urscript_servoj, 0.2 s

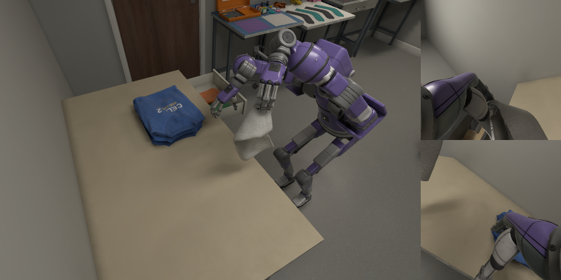R joints 131 48 -67 106 68 -93 53, 592 -179 933, 0 0 -100, 100 0 0, 96, tips 15 -12 123, 21 102 125, 4 106 125, -12 107 121. L joints 170 4 -91 48 55 -105 67, 658 116 1208, 32 29 -90, -67 -61 -43, 1, tips 17 -39 123, 20 -57 126, 4 -54 124, -13 -50 122. Torso joints 220. Base. Camera 1107 576 1697, -34 -59 -73, -88 48 2
servoj([2.2883, 0.8408, -1.1656, 1.8522, 1.1783, -1.6153, 0.9253]) # right
rq_move(0) # right
set_thumb([0.015, -0.012, 0.123]) # right
set_index([0.021, 0.102, 0.125]) # right
set_middle([0.004, 0.106, 0.125]) # right
set_ring([-0.012, 0.107, 0.121]) # right
servoj([2.9626, 0.0716, -1.5938, 0.8363, 0.9651, -1.8337, 1.1652]) # left
rq_move(252) # left
set_thumb([0.017, -0.039, 0.123]) # left
set_index([0.020, -0.057, 0.126]) # left
set_middle([0.004, -0.054, 0.124]) # left
set_ring([-0.013, -0.050, 0.122]) # left
set_torso([0.220])
set_base([0.000, 0.000, 0.0000])

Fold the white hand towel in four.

set_index([0.021, 0.106, 0.124]) # right
set_middle([0.004, 0.107, 0.125]) # right
set_ring([-0.012, 0.106, 0.122]) # right
rq_move(255) # left
set_thumb([0.018, -0.057, 0.116]) # left
set_index([0.020, -0.044, 0.120]) # left
set_middle([0.004, -0.050, 0.123]) # left
